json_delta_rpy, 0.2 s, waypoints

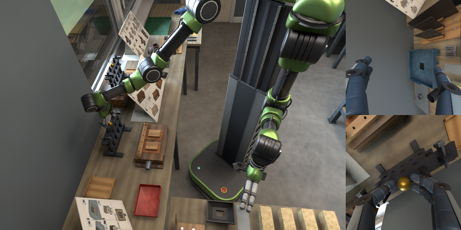R 591 -464 196, 7 1 -100, 97 21 7, 30, tips 0 -24 146, 12 23 147, -12 23 147. L 469 358 335, 78 28 -56, -50 -27 -83, 126, tips 0 75 145, 12 -74 147, -12 -74 147. Base. Camera 826 420 1214, -40 -50 -77, -73 68 -6

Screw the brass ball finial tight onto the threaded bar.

{"right": {"position": {"x": -0.7, "y": 0.2, "z": -0.2}, "rotation": {"roll": 0.0, "pitch": 0.1, "yaw": -1.0}, "grip": 0.15, "thumb": {"thumb_x": 0.0, "thumb_y": 6.0, "thumb_z": 0.0}, "index": {"index_x": 0.0, "index_y": -5.0, "index_z": 0.0}, "middle": {"middle_x": 0.0, "middle_y": -6.0, "middle_z": 0.0}}, "left": {"position": {"x": 0.0, "y": 0.0, "z": 0.1}, "index": {"index_x": 0.0, "index_y": -0.1, "index_z": 0.0}, "middle": {"middle_x": 0.0, "middle_y": -0.1, "middle_z": 0.0}}}
